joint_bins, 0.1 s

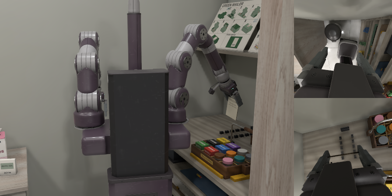R joints 55 9 24 105 -39 10 60, 314 -586 201, 23 -51 -83, -96 -24 -12, 89. L joints -4 11 33 94 0 41 4, 430 162 133, 0 0 -100, 0 -100 0, 94. Torso joints 722. Base. Camera -1274 142 605, 96 -15 -22, -16 -99 -1

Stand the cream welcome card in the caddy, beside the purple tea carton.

126 119 116 153 148 123 112 234 128 128 128 128 128 128 128 255 128 128 128 128
